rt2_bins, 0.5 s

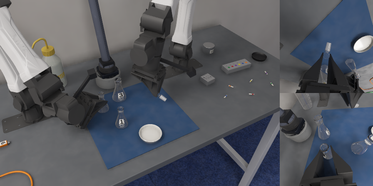R 142 -78 43, -22 73 -64, 96 29 0, 25. L 211 95 61, -7 -13 -99, 61 -79 6, 18. Camera 758 -254 623, -67 35 -66, 46 89 0

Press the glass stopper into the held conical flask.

0 128 128 128 128 128 128 204 108 64 168 63 199 149 226
